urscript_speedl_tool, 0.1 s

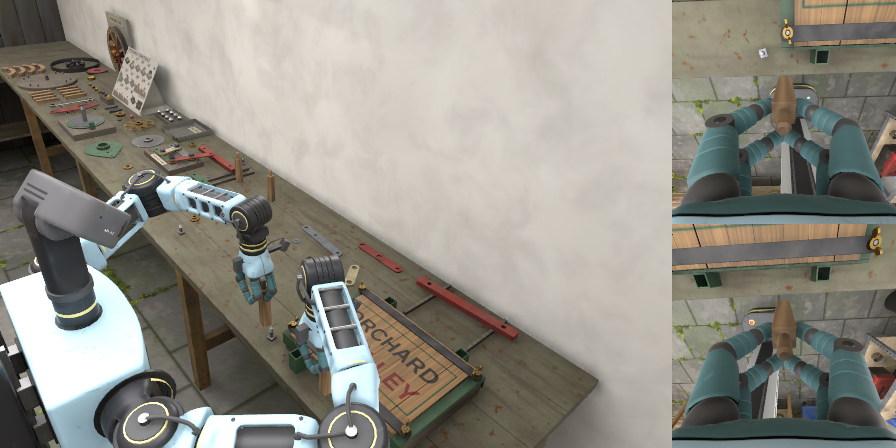R -7 765 701, 0 100 1, 61 1 -79, 16, tips 18 -16 130, 19 16 130, -19 5 126, -19 -6 126. L -158 764 900, 0 100 0, 61 0 -79, 16, tips 19 16 130, 19 -16 130, -19 -5 127, -19 5 127. Base. Camera 1797, 2 53 85, 100 -3 0

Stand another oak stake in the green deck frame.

speedl(in_tool([0.000, 0.000, 0.000, 0.00, 0.00, 0.00]), a=5) # right
rq_move(253) # right
set_thumb([0.000, 0.000, 0.000]) # right
set_index([0.000, 0.000, 0.000]) # right
set_middle([0.000, 0.000, 0.000]) # right
set_ring([0.000, 0.000, 0.000]) # right
speedl(in_tool([0.000, 0.000, 0.000, 0.00, 0.00, 0.00]), a=5) # left
rq_move(254) # left
set_thumb([0.000, 0.000, 0.000]) # left
set_index([0.000, 0.000, 0.000]) # left
set_middle([0.000, 0.000, 0.000]) # left
set_ring([0.000, 0.000, 0.000]) # left
set_base([-0.003, -0.157, 0.01])
